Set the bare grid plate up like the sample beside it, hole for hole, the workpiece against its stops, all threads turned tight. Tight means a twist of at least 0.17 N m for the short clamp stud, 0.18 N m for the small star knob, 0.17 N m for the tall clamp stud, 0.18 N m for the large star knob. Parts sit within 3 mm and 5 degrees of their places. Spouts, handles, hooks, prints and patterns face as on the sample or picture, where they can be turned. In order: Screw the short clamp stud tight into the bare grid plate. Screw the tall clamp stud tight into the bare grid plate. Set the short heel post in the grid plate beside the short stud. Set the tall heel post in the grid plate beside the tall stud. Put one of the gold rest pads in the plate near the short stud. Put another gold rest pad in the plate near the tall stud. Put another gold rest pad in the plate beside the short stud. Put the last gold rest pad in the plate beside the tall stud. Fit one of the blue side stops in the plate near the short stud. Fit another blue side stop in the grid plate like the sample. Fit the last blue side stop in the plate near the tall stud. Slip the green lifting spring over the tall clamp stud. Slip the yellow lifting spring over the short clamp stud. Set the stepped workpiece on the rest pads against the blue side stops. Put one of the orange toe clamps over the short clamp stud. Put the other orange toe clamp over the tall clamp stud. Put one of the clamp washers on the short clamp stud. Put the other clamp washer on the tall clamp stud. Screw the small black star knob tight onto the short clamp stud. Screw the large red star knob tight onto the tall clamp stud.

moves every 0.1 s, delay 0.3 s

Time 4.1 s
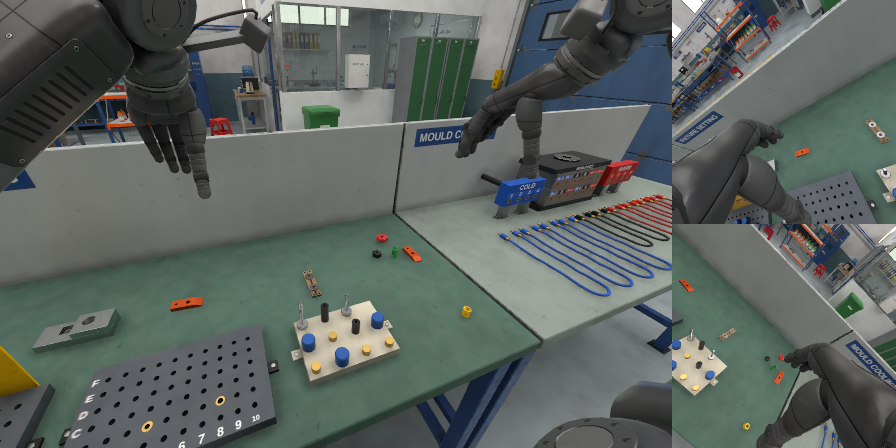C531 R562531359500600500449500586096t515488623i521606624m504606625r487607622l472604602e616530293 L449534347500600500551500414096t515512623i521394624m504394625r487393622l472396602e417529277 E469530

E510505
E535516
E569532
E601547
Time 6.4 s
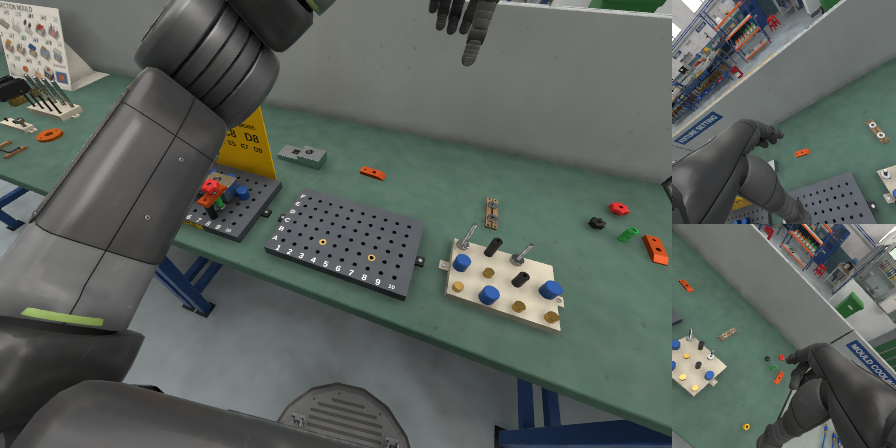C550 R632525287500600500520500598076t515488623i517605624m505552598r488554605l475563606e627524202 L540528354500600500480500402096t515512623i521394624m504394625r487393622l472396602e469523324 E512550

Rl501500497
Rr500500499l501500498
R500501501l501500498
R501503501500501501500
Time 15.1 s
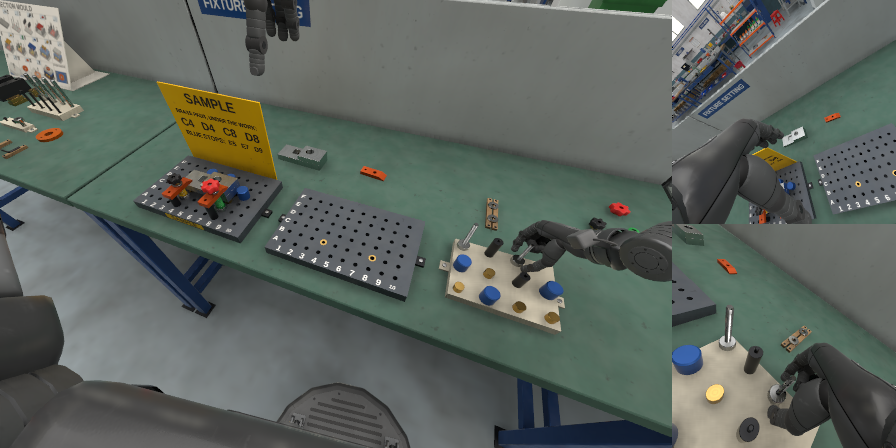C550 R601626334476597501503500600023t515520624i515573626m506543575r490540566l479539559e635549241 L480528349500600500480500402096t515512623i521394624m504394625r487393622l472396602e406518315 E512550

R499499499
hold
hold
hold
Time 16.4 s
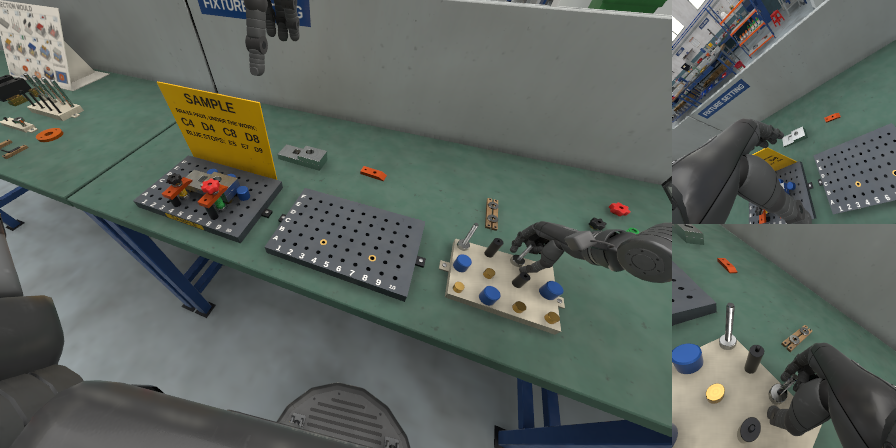C550 R601627334476597501503500600023t515520624i515573626m506543575r490540566l479539559e635549241 L480528349500600500480500402096t515512623i521394624m504394625r487393622l472396602e407518315 E512550

hold
R500499500
hold
Rt499500500
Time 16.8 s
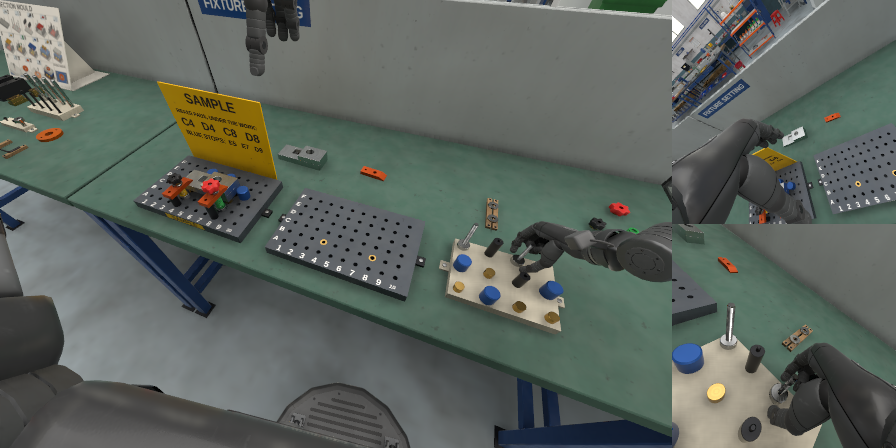C550 R601627334476597501503500600022t515521624i515573626m506543575r490540566l479539559e635549241 L480528349500600500480500402096t515512623i521394624m504394625r487393622l472396602e407518315 E512550

hold
R500501499
R500502499
R500504499
R499499499t499499500
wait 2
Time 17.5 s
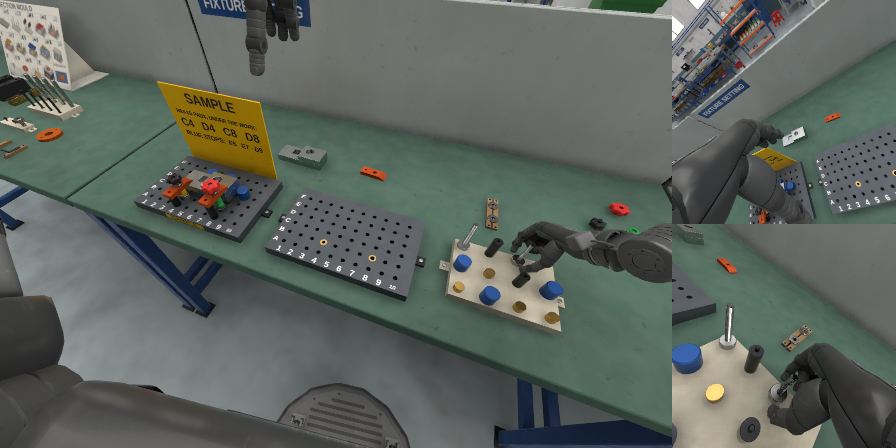C550 R601627334476597501503499600022t515521624i515573626m506543575r490540566l479539559e635549241 L480528349500600500480500402096t515512623i521394624m504394625r487393622l472396602e407518315 E512550

hold
hold
hold
hold
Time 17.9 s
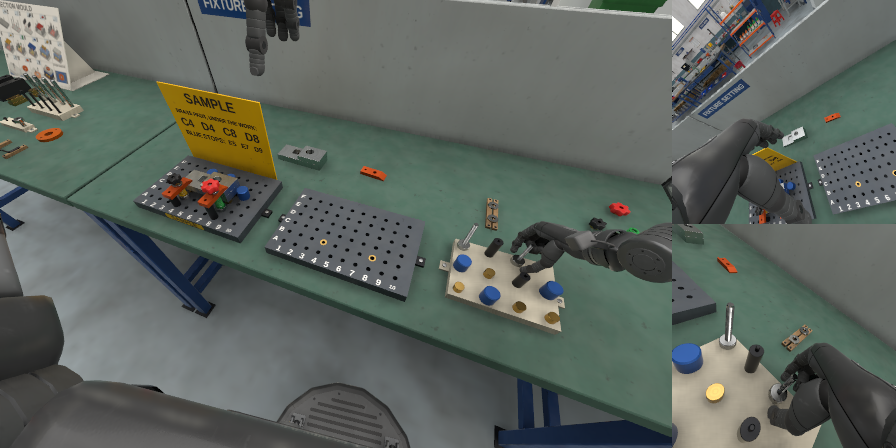C550 R601627334476597501503500600023t515520624i515573626m506543575r490540566l479539559e635550241 L480528349500600500480500402096t515512623i521394624m504394625r487393622l472396602e407518315 E512550

R500501500
R500502500
R499504499t500501500
R499499499
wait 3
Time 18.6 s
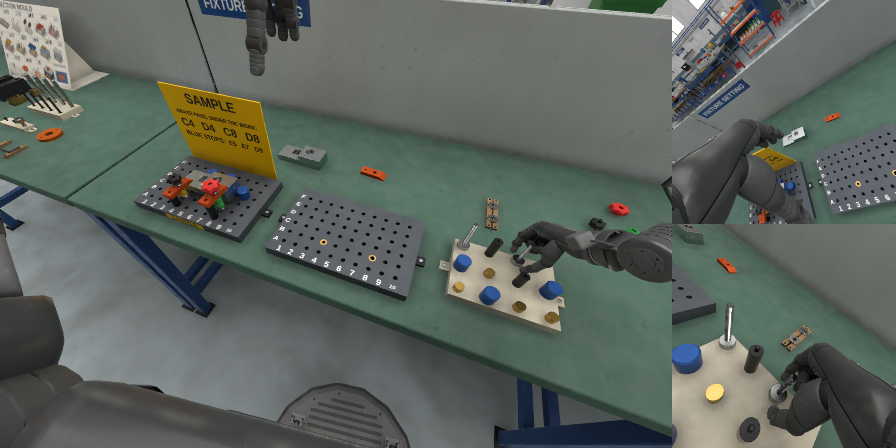C550 R601627334476597501503499600023t515520624i515573626m506543575r490540566l479539559e635550241 L480528349500600500480500402096t515512623i521394624m504394625r487393622l472396602e407518315 E512550

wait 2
R499499500500501500500t500505500i500494500
hold
Rt500505500i500493500
Rt500505500i500493500
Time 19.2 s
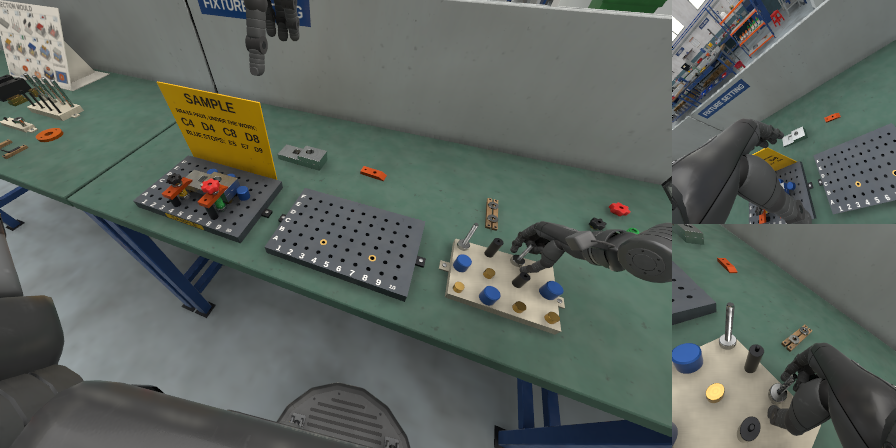C550 R601627334476597501503500600023t515521624i515573626m506543575r490540566l479539559e635550241 L480528349500600500480500402096t515512623i521394624m504394625r487393622l472396602e407518315 E512550

Rt500504500i501493500
Rt500505500i501493500
R499499499t500504499i501494498
Rt501512497i502487496m500500498r500501498l500500499
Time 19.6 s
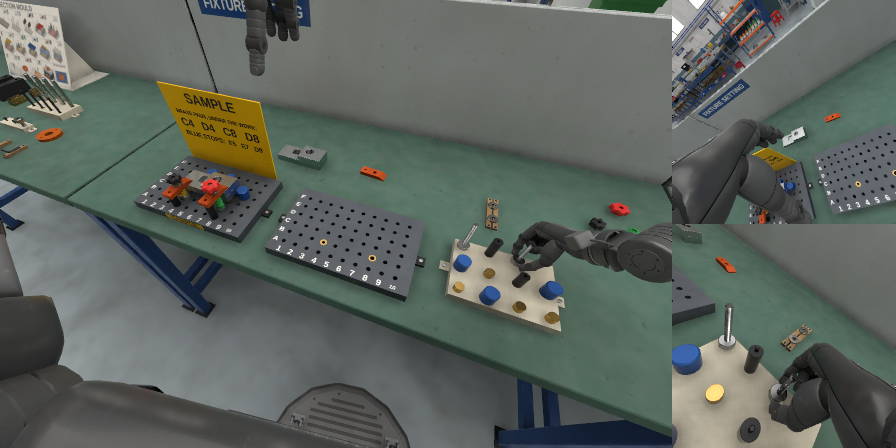C550 R601627334476597501504500600013t515526625i515565626m506543574r490540566l479539559e635550241 L480528349500600500480500402096t515512623i521394624m504394625r487393622l472396602e407518315 E512550

Rt502520493i503480492m500500497r500500497l501500497
R499497500t502523493i503479492
R499489500t502523493i503478492m500500497r500500497
R498479500500499500500m500500497r500500497l501501498
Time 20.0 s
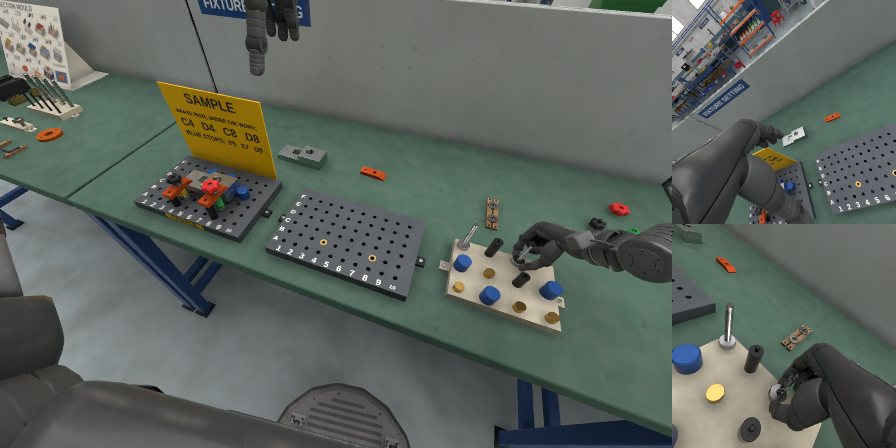C550 R601627334476597501504500600011t515527625i516562626m506543574r490540565l478539559e635550241 L480528349500600500480500402096t515512623i521394624m504394625r487393622l472396602e407518315 E512550

R494465500500496500500t502516496i503484495m500500497l501501498
R487456501500493500500t501514496i502486495m500500497r500500497l500500498
R475456503500490500500t502516496i503484495m500500497l500500498
R461462504500488500500t502518495i503482494m500500497r500501497l500500498
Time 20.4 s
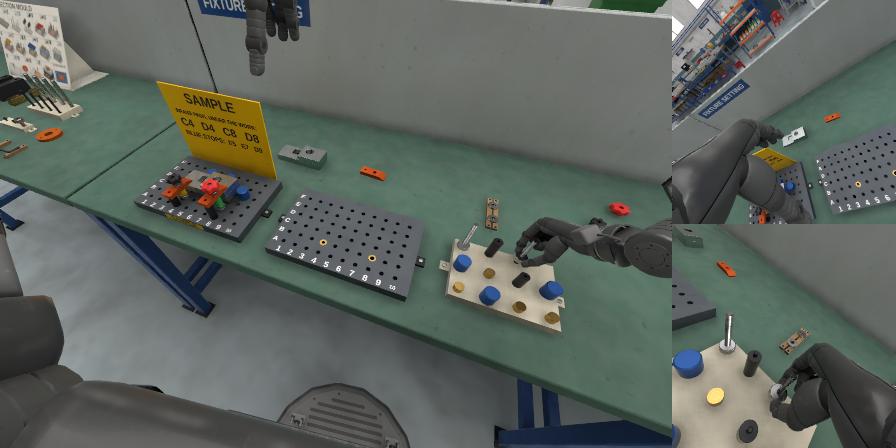C550 R601622334476597501503500600010t515528624i515562626m506544570r490540562l479540556e635549240 L480528349500600500480500402096t515512623i521394624m504394625r487393622l472396602e406518314 E512550

R451472506500488500500t502521494i503480493m500500497r500501497l500501498e495486522
R445479507500488500500t502523492i503478491m500500497l500501498e492484530
R443488507499488500500t503523493r500501498
R442493507500488500500m500501498l500501499
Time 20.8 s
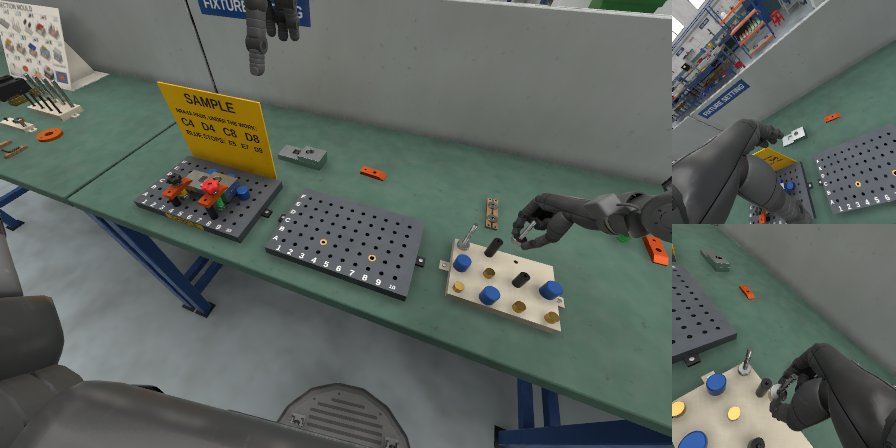C550 R590607335476597498489500599010t515528624i516562626m506544566r490540559l479540553e635546241 L480528349500600500480500402096t515512623i521394624m504394625r487393622l472396602e406518315 E512550

R441497507500488500500t503522493r500501499
R441500506500489500500
R442502507500488500500e479493542
R443504507501488500500r499502499
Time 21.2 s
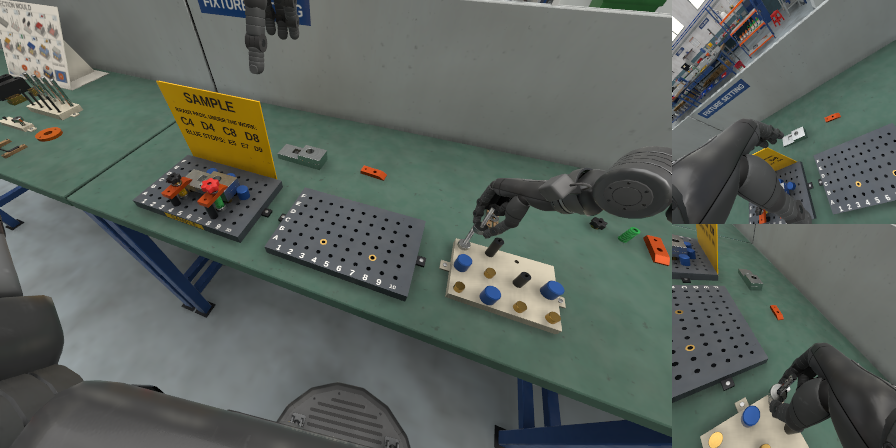C550 R571602338477597494475500597010t515528624i515562626m507544564r490541557l478541551e631540253 L480528349500600500480500402096t515512623i521394624m504394625r487393622l472396602e407517314 E512550

R442505507501488501500
R442507506500489501500
R443509506500489500500e468503540
R444510506500489500500e464502539
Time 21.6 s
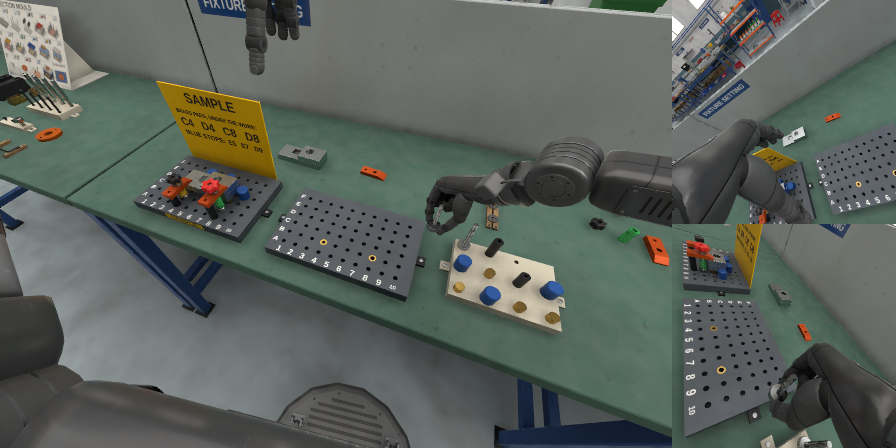C550 R546604341479597490458500591011t515528624i515562626m507545563r490543556l478541551e624538269 L480528349500600500480500402096t515512623i521394624m504394625r487393622l472396602e407517314 E512550

R444512506501488500500
R445513506501488500500
R444514506501488501500
R446516506500489501500e457516529
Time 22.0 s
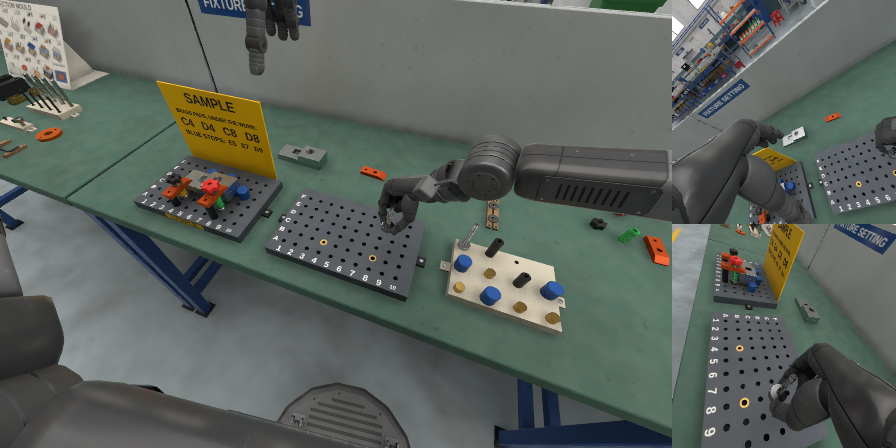C550 R524608343480597486445501583011t515528624i515562626m507545563r490543556l478541551e611539285 L480528348500600500480500402096t515512623i521394624m504394625r487393622l472396602e407517314 E512550

R450517505500490500500e457516525
R457518504501490500500e461519520
R470517503501493500500e473517512
R484515502501496501500
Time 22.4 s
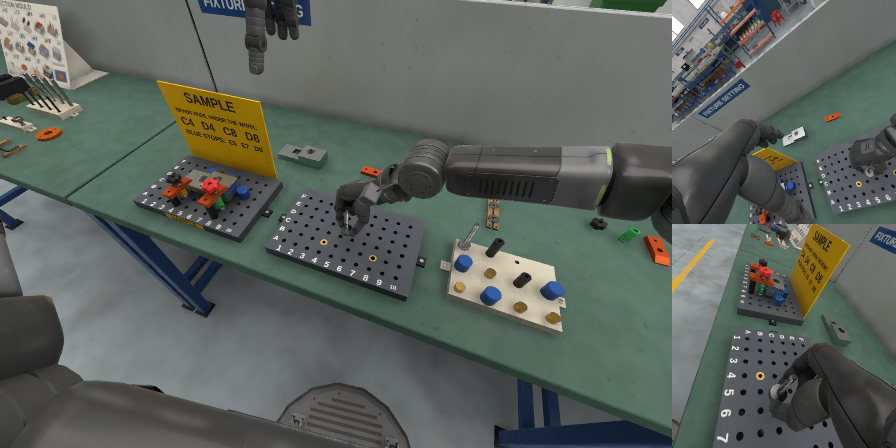C550 R505613346482597483433500574011t515528624i515562626m507545563r490543556l478541551e595545298 L480528348500600500480500402096t515512623i521394624m504394625r487393622l472396602e407517314 E512550

R496507500
R500503498
R501499499500500500500
R501498499
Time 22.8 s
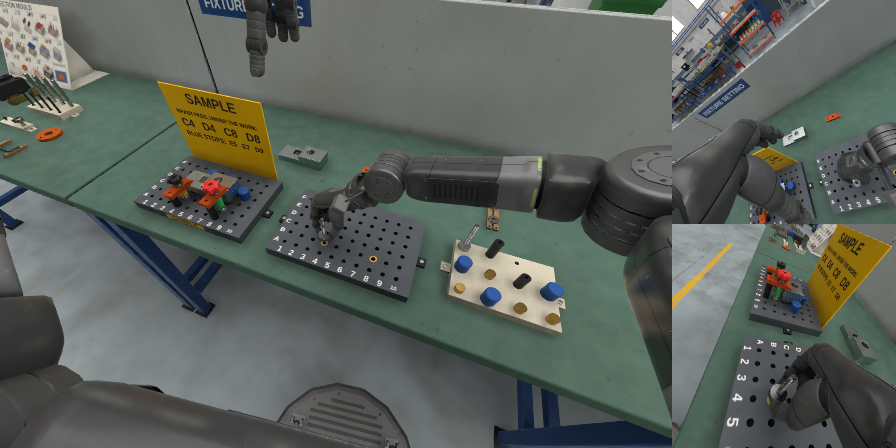C550 R492622347484597482426500567011t515528624i515562626m507545563r490543556l478541551e584552304 L481529348500600500480500402096t515512623i521394624m504394625r487393622l472396602e407518314 E512550

hold
hold
hold
hold
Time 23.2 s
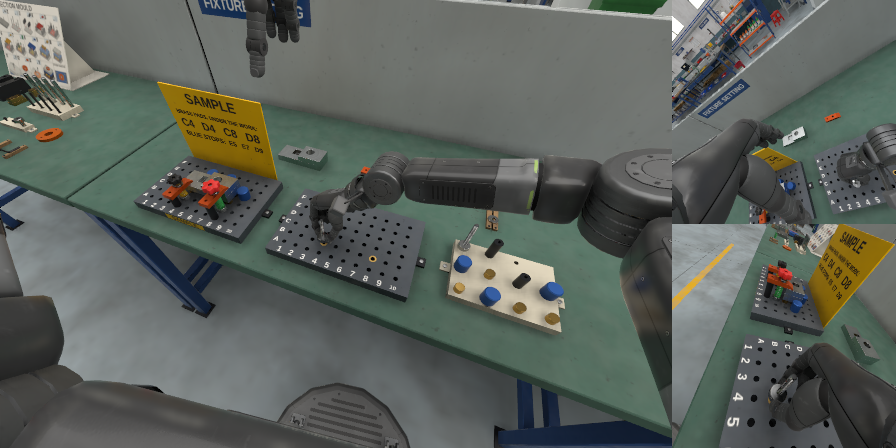C550 R491622348484597482426500567011t515528624i515562626m507545563r490543556l478541551e583553304 L480529349500600500480500402096t515512623i521394624m504394625r487393622l472396602e407518314 E512550

R503499498
hold
hold
hold
hold
